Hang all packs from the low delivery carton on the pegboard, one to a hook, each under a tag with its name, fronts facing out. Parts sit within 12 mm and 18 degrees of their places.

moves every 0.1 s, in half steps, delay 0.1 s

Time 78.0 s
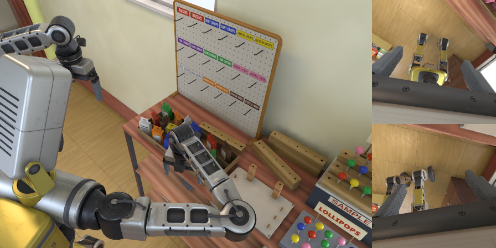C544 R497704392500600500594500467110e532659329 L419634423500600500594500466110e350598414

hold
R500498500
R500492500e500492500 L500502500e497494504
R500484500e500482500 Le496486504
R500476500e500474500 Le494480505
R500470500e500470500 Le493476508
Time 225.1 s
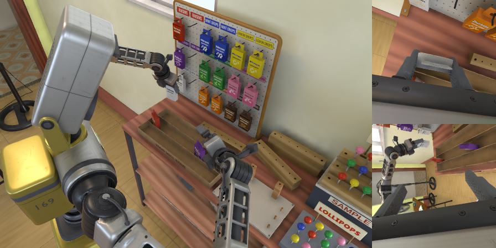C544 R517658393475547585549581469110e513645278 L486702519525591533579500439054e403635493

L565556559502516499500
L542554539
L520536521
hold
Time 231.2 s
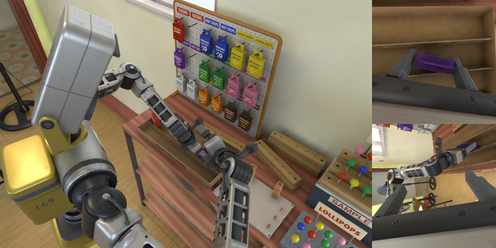C544 R517658393475547585549581469110e513645278 L516733448544586525550500413066e444652476

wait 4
L500500500500500500496
hold
hold
L500476500
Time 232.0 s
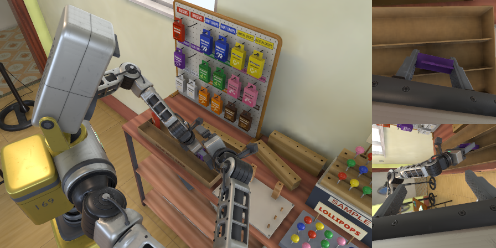C544 R517658393475547585549581469110e513645278 L516733448544587525550500413055e444652476

L499448503
L496418513e487448518
L491400527500498500500e473434527
L484398557500494500500
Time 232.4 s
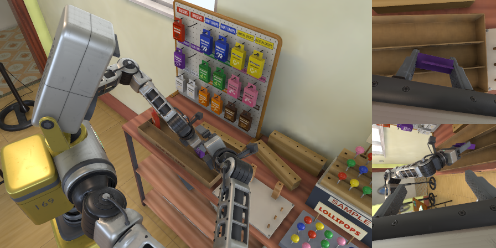C544 R517658393475547585549581469110e513645278 L516720450544586525550500413055e440642480

L476410586499490503500
L470422606500488500500
L470432614500488500500e427466532
L470440618500488500500e432472525
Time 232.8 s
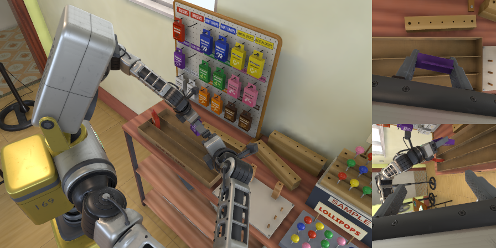C544 R517658393475547585549581469110e513645278 L511703465542587527555500416055e429635486

L471446622500486500500e434476520
L470452624500486500500e440484514
L471454626501488502500e453492510
L474456627501488502500e465492506
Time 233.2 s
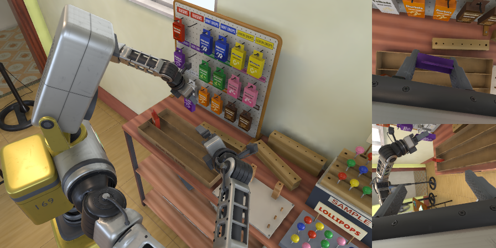C544 R517659393475547585549581469110e513645278 L504690495539587531563500423055e412630491

L478458627502486499500e475492504
L485458626502488499500
L491460621502490499500
L504468592
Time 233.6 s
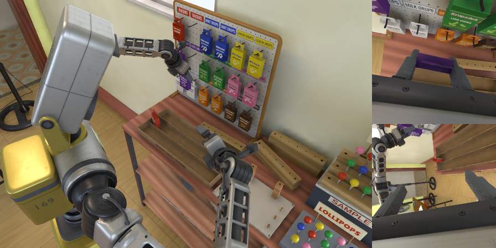C544 R517658393475547585549581469110e513645278 L501682518536587534569500428055e409629492

L511476562
L511486530500498500500
hold
hold
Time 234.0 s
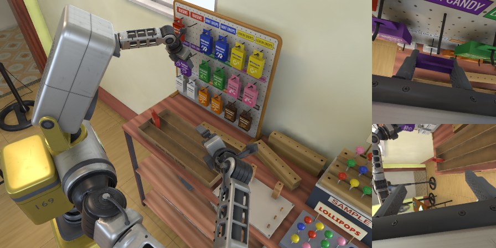C544 R517658393475547585549581469110e513645278 L502677533535587535572500430055e414629491

hold
hold
L509504509
L518508518
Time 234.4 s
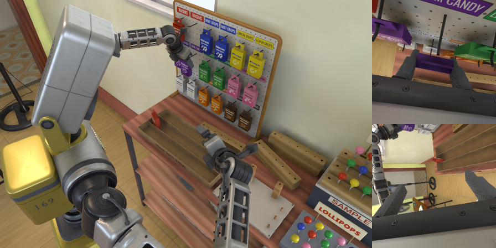C544 R517658393475547585549581469110e513645278 L502677533535587536572500430055e414629491

L524512521502500499500
L524512521
L522510522
L519510520
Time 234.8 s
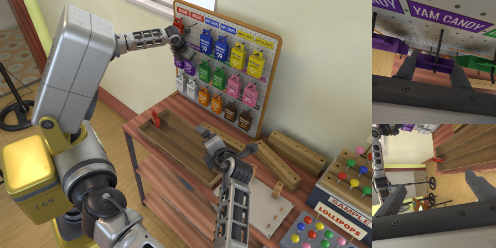C544 R517658393475547585549581469110e513645278 L507679538535586536572500430055e421630489

L513506512
L504502504
hold
hold
L500500500500500500512
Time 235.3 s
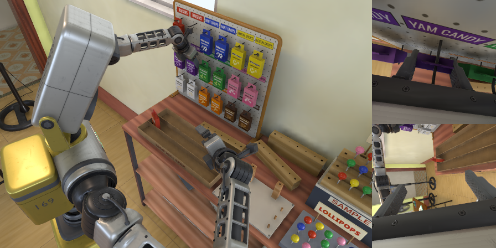C544 R517658393475547585549581469110e513645278 L509680540535586536572500430055e425632488

hold
hold
hold
hold
hold
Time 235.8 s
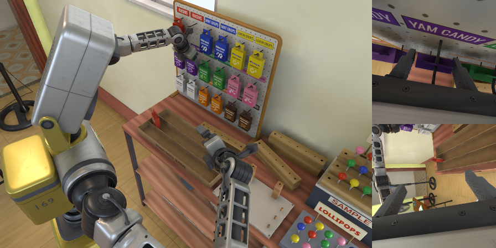C544 R517658393475547585549581469110e513645278 L509680540535586536572500430067e425632488

L483510484
L464520464500502500500e438494520
L442536446502506499500e410498525
L428548431504512498500e393506522
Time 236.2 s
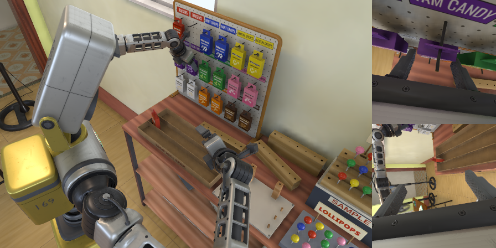C544 R517659393475547585549581469110e513645278 L504683535536586536571500430067e419631490

L419560422503520496500e387514516
L414566418503524496500
L412568417502526495500
L412570419502526495500
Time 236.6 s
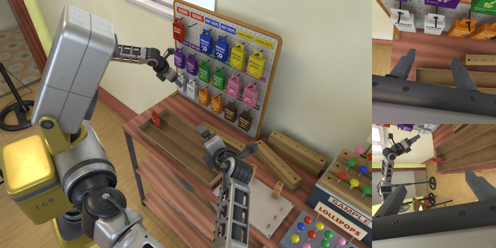C544 R517658393475547585549581469110e513645278 L484697517544584532558500419067e389636493

L415572419504526494500
L419574422504526494500
L433564437501518497500
L454550458500510500500
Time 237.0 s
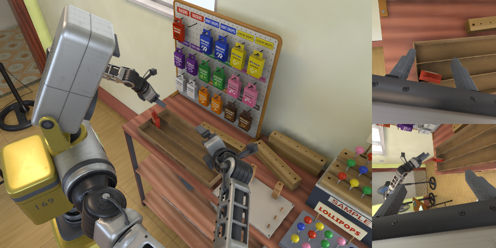C544 R517658393475547585549581469110e513645278 L468711502552581526545500411067e374640490

L478528478
L491512491
hold
hold
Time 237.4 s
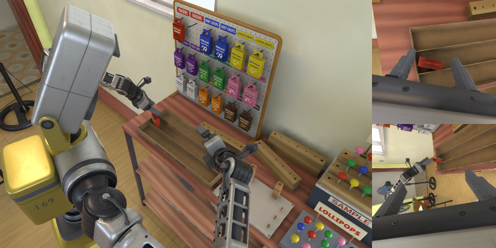C544 R517658393475547585549581469110e513645278 L464716498553581525542501409067e369641488

L499522503500498500500
L500546504500496500500
L500560504
L501560502
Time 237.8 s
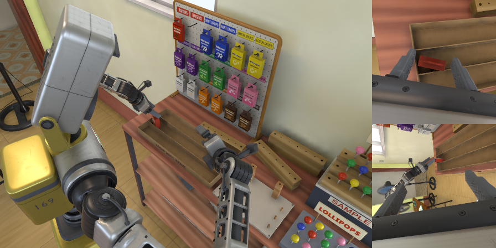C544 R517658393475547585549581469110e513645278 L464722499553581526544500410067e371642489

L500552500
L500538500e521504507
L500520500
hold
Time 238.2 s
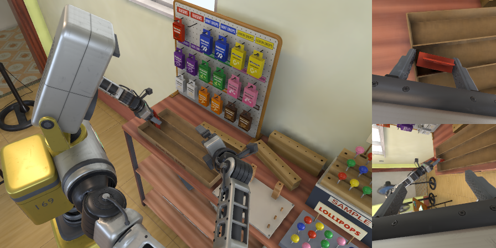C544 R517658393475547585549581469110e513645278 L464732499553581526544500410067e377645491

hold
L500500500500500500486
hold
hold
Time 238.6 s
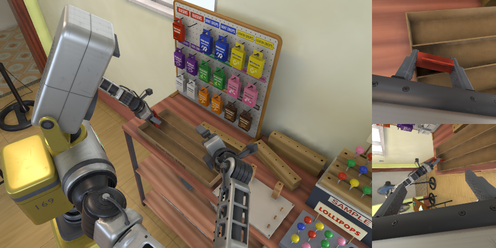C544 R517658393475547585549581469110e513645278 L464732499553581526544500410055e377645491

hold
L500500500500500500496
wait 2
L500476500
L500448500
L504412504500498500500
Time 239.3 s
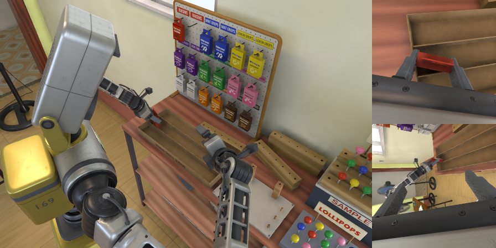C544 R517658393475547585549581469110e513645278 L464727499553581526544500410055e375643490

L512388510500496500500
L522376518500492500500
L531376527500488500500
L538380535500486500500
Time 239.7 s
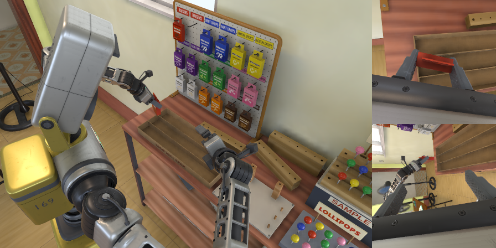C544 R517658393475547585549581469110e513645278 L468702503551581529549500413055e370639489

L542382539500486500500
L548384543500484500500e545468513
L552386546500484500500e556460514
L555388548500484500500e566456512
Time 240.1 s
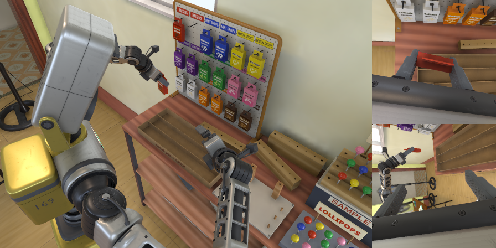C544 R517659393475547585549581469110e513645278 L476680510548581534557500418055e376635490

L556392550500484500500
L557394552502484499500
L559396555502486499500
L563400558502486499500
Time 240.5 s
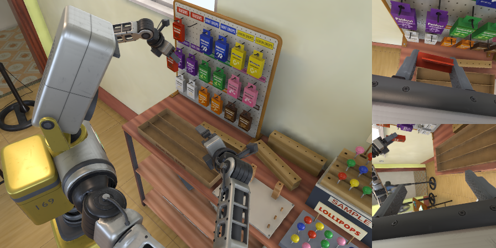C544 R517658393475547585549581469110e513645278 L490654522543581539567500426055e396624492

L563408558502488499500
L551432548502492499500
L537458538
L518482522
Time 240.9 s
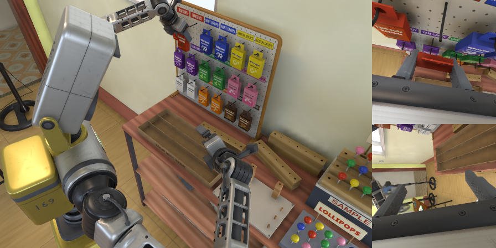C544 R517658393475547585549581469110e513645278 L501640531541581541571500430055e411618489

Le510492497
L499500503
hold
L501502502
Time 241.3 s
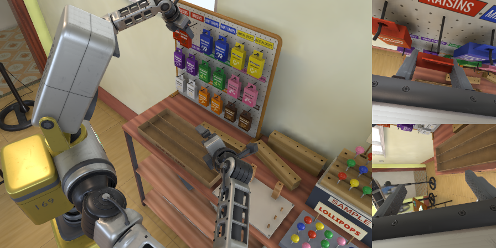C544 R517658393475547585549581469110e513645278 L502638533541581542571500430055e415616488

L509504509
L517508516498500501500
L522510522
L523512524
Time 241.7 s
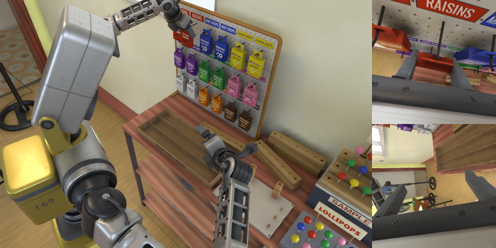C544 R517658393475547585549581469110e513645278 L504640536541581541571500430055e417616487

L521510523
L519510520
L513506512
hold
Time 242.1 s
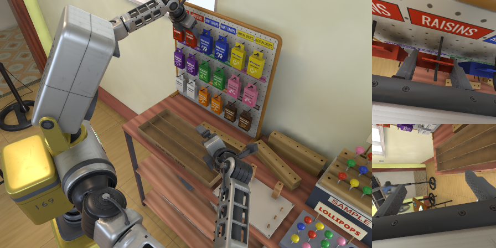C544 R517658393475547585549581469110e513645278 L509642540541581541571500430055e426618484

hold
hold
L498500501500500500511
hold
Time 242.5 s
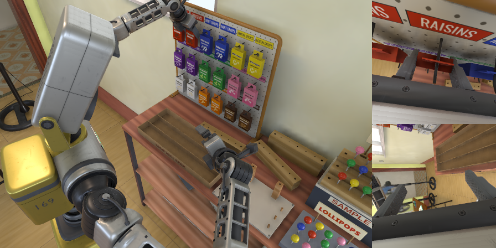C544 R517658393475547585549581469110e513645278 L509642540541581542571500430055e426618484

hold
hold
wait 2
L486500485
L468500467
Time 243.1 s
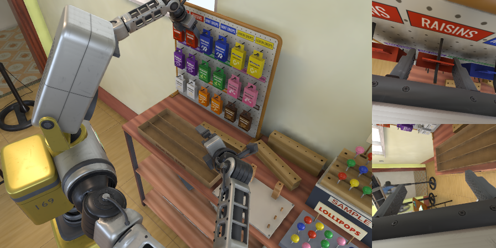C544 R517659393475547585549581469110e513645278 L508642539541581541571500430066e424618485

L447498448e416494524
L436498434
L426500423
L420500415
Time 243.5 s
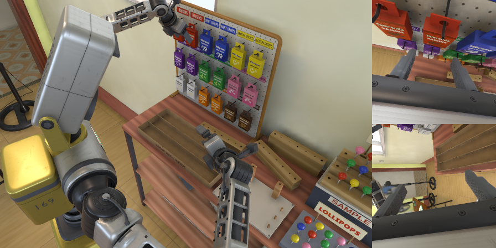C544 R517658393475547585549581469110e513645278 L495642526541581542571500430066e404618490

L429500424
L447500444
L471502468
L489502487
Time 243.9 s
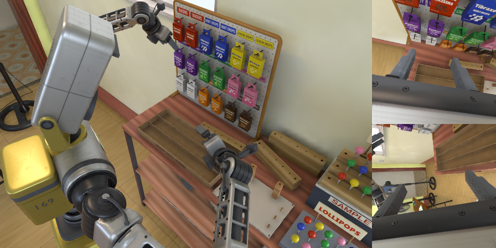C544 R517658393475547585549581469110e513645278 L483642514541581542571500430066e393620491

hold
hold
L500500500
hold
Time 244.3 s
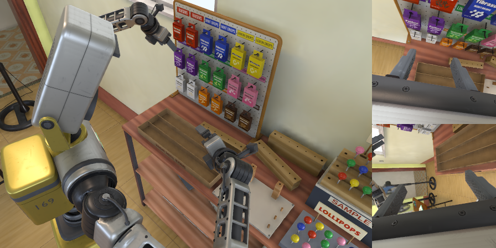C544 R517658393475547585549581469110e513645278 L483642514541581542571500430066e392621491

hold
hold
hold
hold
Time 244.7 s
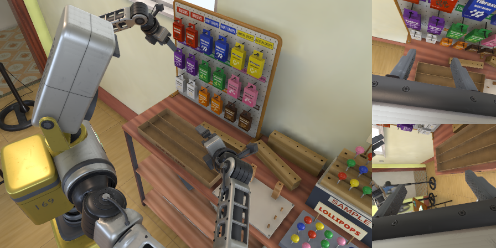C544 R517658393475547585549581469110e513645278 L483642514541581541571500430066e392621491

hold
hold
hold
hold
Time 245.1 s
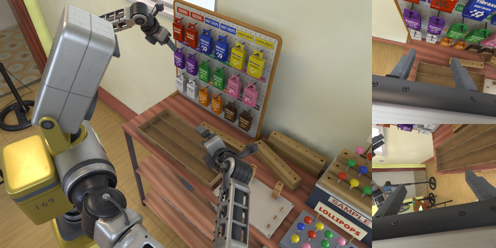C544 R517658393475547585549581469110e513645278 L483642514541581541571500430066e392621491

done
